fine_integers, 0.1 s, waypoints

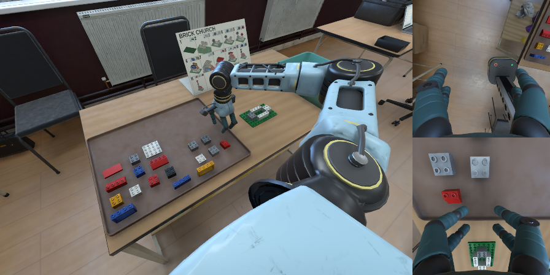R 409 -439 64, -1 -9 -100, 98 -20 1, 42, tips 18 -29 131, 19 30 131, -19 29 131, -19 -29 131. L 397 338 315, 0 0 -100, 0 -100 0, 112, tips 19 66 131, 19 -66 131, -19 -66 131, -19 66 131. Head -44 50. Camera 108 -54 556, 46 -45 -77, -70 -72 0
40950,-43932,6357,23814,19482,-1047,4241,1829,-2905,13100,1857,2956,13101,-1857,2903,13075,-1857,-2915,13076,39691,33804,31460,-31405,0,38,11170,1856,6610,13104,1857,-6608,13104,-1857,-6608,13104,-1857,6614,13101,-7692,8728

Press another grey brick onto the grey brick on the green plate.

41756,-38941,5905,23798,19441,-703,4194,1833,-2902,13104,1857,2984,13098,-1857,2884,13085,-1857,-2860,13069,39659,33826,31464,-31428,-202,38,11170,1856,6611,13104,1857,-6608,13104,-1857,-6608,13104,-1857,6614,13101,-7557,8743
